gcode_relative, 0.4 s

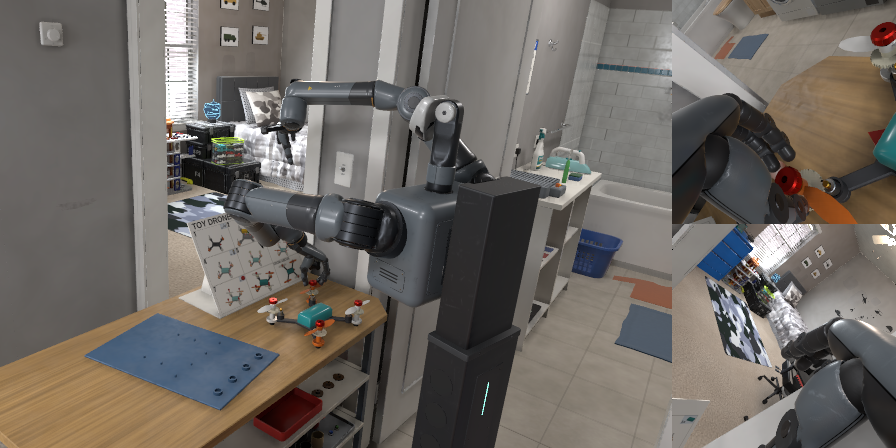R 685 -26 470, 24 -36 -90, 86 -36 37, 96, tips 17 -13 122, 29 106 123, 6 107 125, -18 107 121. L 499 -22 87, 3 0 -100, 25 97 1, 33, tips 17 -22 124, 26 -71 124, 6 -72 124, -13 -40 67. Base. Camera -718 1024 828, 70 -64 -32, -65 -75 8

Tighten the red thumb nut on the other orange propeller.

T2 G91 G1 X0.2 Y0.1 Z0.4 A0.1 B-0.3 C-0.8 S19.1
T2 M100 (thumb) 0.1 -3.9 0.0
T2 M100 (index) -0.2 5.3 0.0
T2 M100 (middle) 0.0 5.3 0.0
